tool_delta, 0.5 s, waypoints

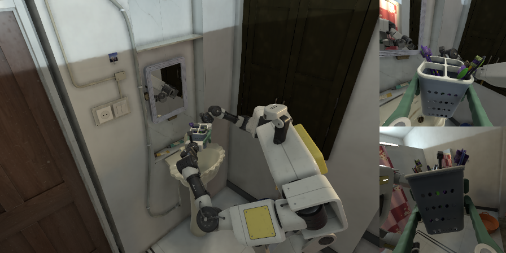R 23 836 1182, -25 4 -97, -97 4 25, 111. L 20 792 1175, 25 9 96, 97 -4 -25, 105. Camera 2024, -3 53 85, 100 5 0

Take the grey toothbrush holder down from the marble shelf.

R502500479500500500505 L501500500500500500490
